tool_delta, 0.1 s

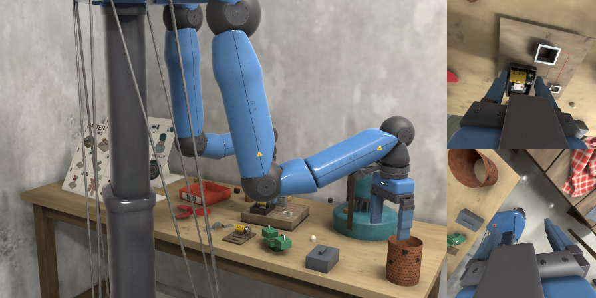R 390 456 1118, 0 100 0, 31 0 -95, 94. L 150 590 1703, 0 100 1, 88 0 -47, 60. Base. Camera 666, 0 24 97, 100 0 0

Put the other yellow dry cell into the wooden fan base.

R500500500 L499500487 B500500500
